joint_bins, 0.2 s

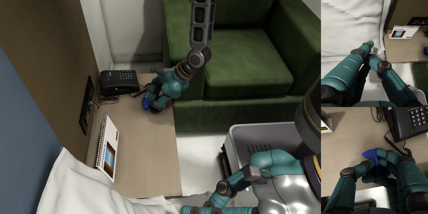R joints 21 77 -3 101 10 -39 62, 706 -307 33, 54 -10 -84, -17 -99 1, 6, tips 0 -9 229, 37 19 234, 0 25 234, -37 -29 185. L joints 50 46 23 142 -5 -49 44, 599 289 332, 71 -8 -70, -6 -100 6, 0, tips 0 -35 224, 37 -14 249, 0 -54 252, -37 -14 249. Torso joints 18. Camera 708 462 893, -3 -65 -76, -100 5 -1

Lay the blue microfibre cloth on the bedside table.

128 128 128 128 128 128 128 0 128 128 128 128 128 128 128 127 127 128 128 128 128 128 128 128 128 128 128 0 128 130 130 128 128 128 128 127 128 128 128 128 128
